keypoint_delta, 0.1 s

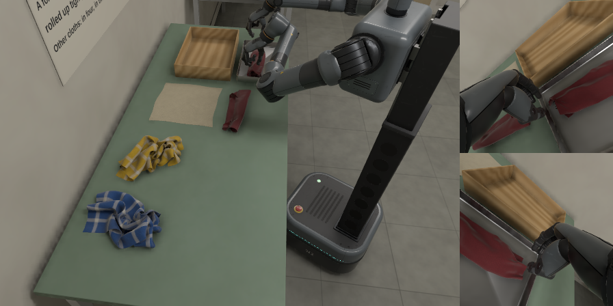R 143 862 1634, 8 100 -1, -99 8 12, 26, tips 17 26 123, 25 67 124, 6 68 124, -13 40 67. L 116 860 1367, 9 100 0, 99 -9 -14, 20, tips 17 -28 124, 25 -65 124, 6 -65 125, -13 -40 67. Base. Camera 963, 1 73 68, 100 -1 0

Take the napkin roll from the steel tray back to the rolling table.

R498496501498500499506500498t500500500i500500500m500500500r500500500 L503498499503499499494499501t500500500i500500501m500500500r500500500 B500500500
